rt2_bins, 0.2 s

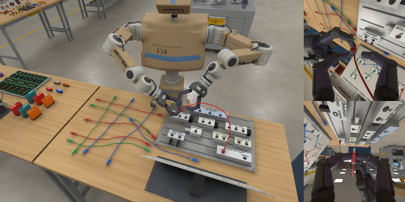R 497 86 177, 7 79 -61, -100 9 0, 7, tips 0 -12 129, 0 11 130. L 490 99 202, 39 -57 -72, 7 80 -60, 30, tips 0 24 130, 0 -23 131. Base. Camera 1176 87 871, -72 -16 -68, -17 98 -4

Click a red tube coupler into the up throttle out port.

0 128 128 128 128 128 128 255 128 128 128 128 128 128 134 121 119 127 128 128 195 128 128 128 128 128 128 128 128 128
